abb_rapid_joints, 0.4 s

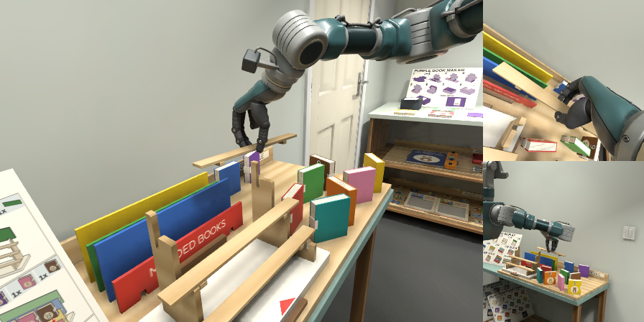R joints 71 45 -82 114 39 -83 77, 547 -106 209, 0 -3 -100, 99 -12 0, 21, tips 15 28 124, 24 64 125, 7 64 126, -10 42 57, -22 41 51. Torso joints 787. Base. Camera 219 344 373, 59 -74 -34, -79 -61 -5
MoveAbsJ [71.1,44.9,-82.0,114.1,39.1,-82.5,76.8], vmax, fine, tool0;
g_MoveTo 21.1;
Set_thumb [15.2,27.6,124.3];
Set_index [23.7,63.9,125.0];
Set_middle [6.6,63.7,125.6];
Set_ring [-10.2,41.8,56.5];
Set_little [-21.8,41.4,50.9];
Set_torso [787.4];
Set_base [0.0,0.0,0.0];

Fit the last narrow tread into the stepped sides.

MoveAbsJ [73.4,29.4,-83.3,117.7,39.2,-96.5,86.1], vmax, fine, tool0;
g_MoveTo 6.6;
Set_thumb [16.0,38.9,121.4];
Set_index [23.3,58.3,124.3];
Set_middle [6.3,57.1,123.3];
Set_ring [-10.5,41.8,56.6];
Set_little [-21.3,41.2,50.8];
Set_base [0.0,-0.3,0.0];
